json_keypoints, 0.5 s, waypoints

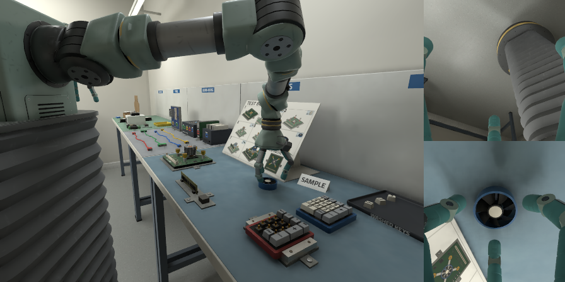R 226 -650 43, 0 0 -100, 26 97 0, 74, tips 0 -45 147, 39 22 146, -39 22 146. L 444 90 283, 0 0 -100, 0 -100 0, 142, tips 0 82 147, 71 -41 147, -71 -41 147. Base. Camera -410 -476 300, 97 2 -22, 1 -100 -1
{"right": {"points": [226.7, -649.1, 163.2, 214.4, -694.7, 43.4, 238.6, -604.3, 43.0], "thumb": [0.0, -44.9, 146.8], "index": [38.9, 22.3, 146.4], "middle": [-38.6, 22.5, 146.4]}, "left": {"points": [443.8, 89.9, 402.8, 443.7, 9.1, 282.6, 443.5, 171.2, 282.9], "thumb": [0.0, 82.0, 146.6], "index": [71.1, -41.1, 146.5], "middle": [-71.1, -41.0, 146.5]}, "base": [0.0, 0.0, 0.000]}

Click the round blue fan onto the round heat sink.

{"right": {"points": [226.5, -649.0, 136.0, 213.7, -695.1, 16.3, 238.0, -604.3, 15.6], "thumb": [0.0, -44.6, 147.0], "index": [39.0, 22.3, 146.3], "middle": [-38.6, 22.1, 146.3]}, "left": {"points": [444.2, 89.8, 402.6, 444.0, 8.9, 282.6, 443.8, 171.0, 282.7]}}
